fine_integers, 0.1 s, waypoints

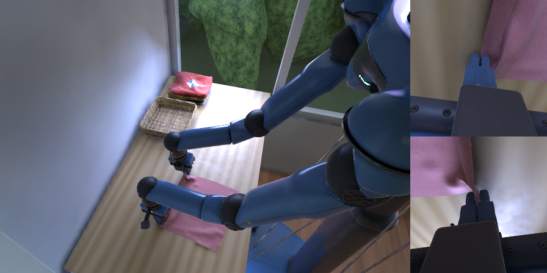R 523 -87 25, -17 -14 -98, 99 0 -17, 6. L 545 154 13, -9 1 -100, -99 7 9, 2. Base. Camera 264 551 1036, 18 -64 -75, -95 -31 3
52282,-8685,2497,-21804,-22039,3403,598,54522,15431,1310,20964,-22579,-1080,166,0,0,0

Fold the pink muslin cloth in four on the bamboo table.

52286,-8696,2530,-21832,-22053,3363,1,54480,15448,1171,20997,-22535,-1016,13,-65,-6,4
